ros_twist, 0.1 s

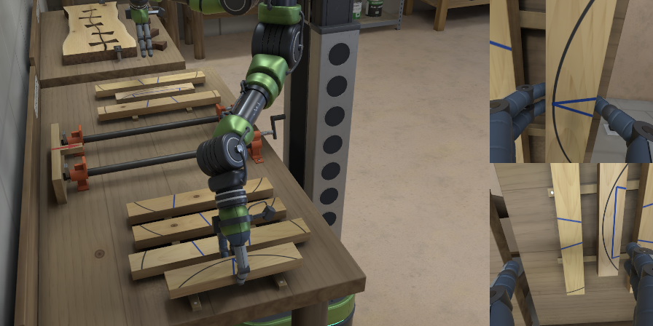R 321 -482 169, 0 0 -100, 0 100 0, 126, tips 0 -75 146, 12 74 147, -12 74 147. L 320 575 50, 0 0 -100, 1 100 0, 49, tips 0 32 144, 12 -34 146, -12 -34 146. Base. Camera 546 1368 799, -26 -81 -52, -95 31 -2

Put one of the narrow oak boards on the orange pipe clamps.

right_twist: {linear: {x: 0.000, y: 0.000, z: 0.000}, angular: {x: 0.00, y: 0.00, z: 0.00}}
right_gripper: {position: 0.126}
right_thumb: {thumb_x: 0.000, thumb_y: 0.000, thumb_z: 0.000}
right_index: {index_x: 0.000, index_y: 0.000, index_z: 0.000}
right_middle: {middle_x: 0.000, middle_y: 0.000, middle_z: 0.000}
left_twist: {linear: {x: -0.003, y: 0.001, z: 0.019}, angular: {x: 0.00, y: 0.00, z: 0.00}}
left_gripper: {position: 0.034}
left_thumb: {thumb_x: 0.000, thumb_y: 0.000, thumb_z: 0.000}
left_index: {index_x: 0.000, index_y: 0.000, index_z: 0.000}
left_middle: {middle_x: 0.000, middle_y: 0.000, middle_z: 0.000}
cmd_vel: {linear: {x: 0.000, y: 0.000}, angular: {z: 0.00}}
